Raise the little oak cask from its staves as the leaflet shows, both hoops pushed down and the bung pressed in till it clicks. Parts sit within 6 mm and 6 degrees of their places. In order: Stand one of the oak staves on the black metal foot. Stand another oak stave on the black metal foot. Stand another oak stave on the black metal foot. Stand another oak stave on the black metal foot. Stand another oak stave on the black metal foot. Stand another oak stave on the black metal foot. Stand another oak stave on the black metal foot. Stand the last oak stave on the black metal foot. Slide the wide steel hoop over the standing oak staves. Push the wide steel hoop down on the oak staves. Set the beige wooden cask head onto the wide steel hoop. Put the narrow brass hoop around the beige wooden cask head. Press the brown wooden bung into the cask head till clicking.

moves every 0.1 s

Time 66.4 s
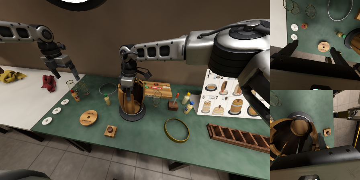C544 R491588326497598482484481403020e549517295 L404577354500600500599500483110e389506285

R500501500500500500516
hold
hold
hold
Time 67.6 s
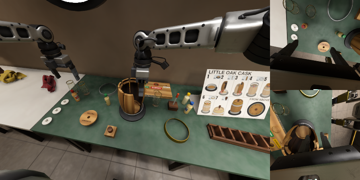C544 R509577324498598482494482402036e563509292 L404577354500600500599500483110e389506285

R564496484499487500500
R566497484499487500500
R567498484499487499500
R567498484499486499500
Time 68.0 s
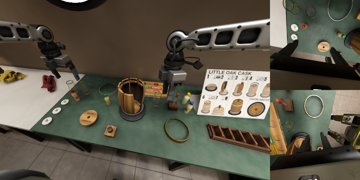C544 R537576317502598481514481403036e587507283 L404577354500600500599500483110e389506285

R566499484499485499500
R566499484500485500500e543502465
R567500484500484500500e539502462
R567501484499483499500
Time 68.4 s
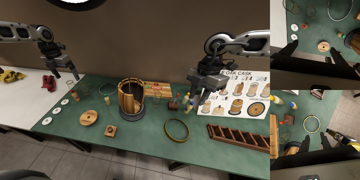C544 R567575310506598482537481409036e607508267 L404577354500600500599500483110e389506285

R566501485499483499500
R566501485500482499500
R567501484500482499500
R567501484499482499500
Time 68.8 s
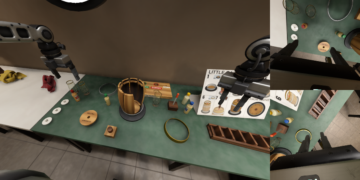C544 R596576302511598484559481422036e620514249 L404577354500600500599500483110e389506285

R566500485499482499500
R566499485500483499500e512512463
R567498485500483499500
R567497484500483499500
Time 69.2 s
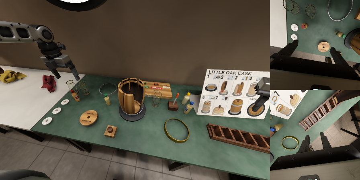C544 R625576295515598488578480440036e626520232 L404577354500600500599500483110e389506285

R567497485500484499500
R566497485500485499500
R566498485500486498500
R567500485500487498500
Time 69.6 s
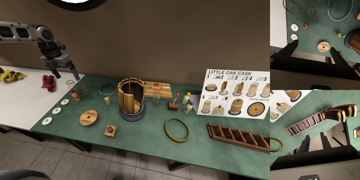C544 R653575288518598491589480459036e627526223 L404577354500600500599500483110e389506285

R565502486500488499500
R560504487500490499500
R549503490500492499500
R533502494500495499500
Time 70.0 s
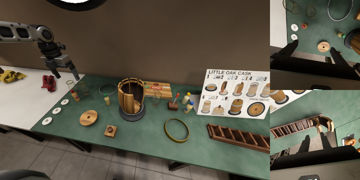C544 R676577282519598494594480472036e627526224 L404577354500600500599500483110e389506285

R518501498500497499500
R507500500
R502499501
hold
hold
